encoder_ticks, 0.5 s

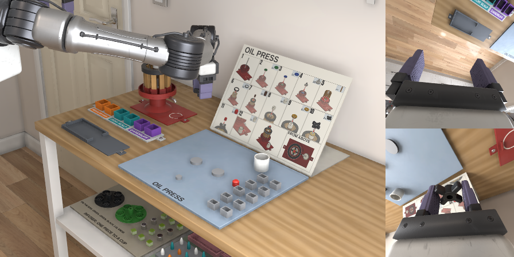R joints 60 69 -70 92 79 -82 -114, 498 -480 165, 0 0 -100, 69 73 0, 46. L joints 98 13 -81 113 102 -97 94, 378 -30 387, 0 0 -100, -12 -99 0, 94. Torso joints 460. Base. Camera -989 -1202 837, 80 41 -44, 46 -89 1
2731,2829,1254,3095,2946,1111,746,46,3166,2202,1124,3331,3203,945,3114,94,460,0,0,2048

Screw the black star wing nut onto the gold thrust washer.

2834,2691,1263,3079,2945,986,706,36,3165,2202,1124,3331,3202,945,3114,94,461,0,0,2048
